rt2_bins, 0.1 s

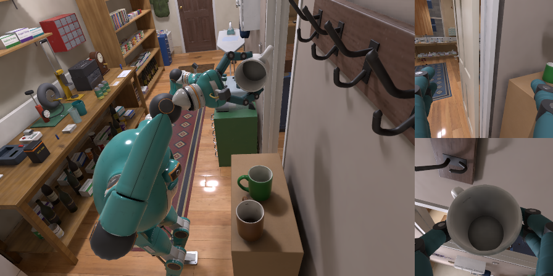R 494 -168 1548, 85 52 8, 21 -20 -96, 70, tips 0 -43 145, 12 43 146, -12 44 146. L 364 296 1319, 91 -41 -7, -42 -91 -3, 126, tips 0 75 145, 12 -74 147, -12 -74 147. Camera 457 -742 1784, -13 79 -60, 99 8 -11

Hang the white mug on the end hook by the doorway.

0 131 128 135 128 128 128 144 128 128 128 128 128 128 128 128 128 128 128 128 128 128 128 0 128 128 128 128 128 128 128 128 128
